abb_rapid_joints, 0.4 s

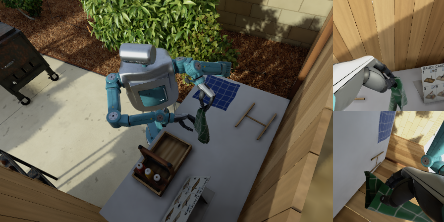R joints 93 8 -92 94 47 -20 -37, 504 207 242, 76 53 -38, -57 82 -1, 22, tips 15 29 124, 24 65 125, 7 65 125. L joints 112 54 -60 114 66 -110 116, 519 272 442, 46 -35 -82, -55 -83 5, 0, tips 19 -44 121, 23 -56 126, 5 -37 120. Torso joints 279. Base. Camera 1123 79 1330, -59 -1 -81, 19 97 -15
T_ROB_R: MoveAbsJ [92.9,7.9,-92.1,94.1,46.6,-19.6,-36.6], vmax, fine, tool0;
T_ROB_R: g_MoveTo 21.6;
T_ROB_R: Set_thumb [15.3,28.5,124.4];
T_ROB_R: Set_index [23.8,64.9,125.0];
T_ROB_R: Set_middle [6.8,65.4,125.0];
T_ROB_L: MoveAbsJ [112.0,53.6,-60.0,114.4,66.4,-110.4,116.3], vmax, fine, tool0;
T_ROB_L: g_MoveTo 0.0;
T_ROB_L: Set_thumb [18.8,-43.8,121.5];
T_ROB_L: Set_index [23.4,-56.2,126.0];
T_ROB_L: Set_middle [5.0,-36.9,119.6];
Set_torso [278.9];
Set_base [0.0,0.0,0.0];

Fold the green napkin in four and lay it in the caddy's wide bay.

T_ROB_R: MoveAbsJ [94.3,9.3,-93.7,93.9,48.7,-17.5,-37.5], vmax, fine, tool0;
T_ROB_R: g_MoveTo 21.5;
T_ROB_R: Set_thumb [15.4,28.5,124.4];
T_ROB_R: Set_index [23.8,64.8,125.1];
T_ROB_R: Set_middle [6.9,65.5,125.0];
T_ROB_L: Set_thumb [19.4,-65.0,110.6];
T_ROB_L: Set_index [18.9,-33.0,114.9];
T_ROB_L: Set_middle [5.2,-36.3,119.5];
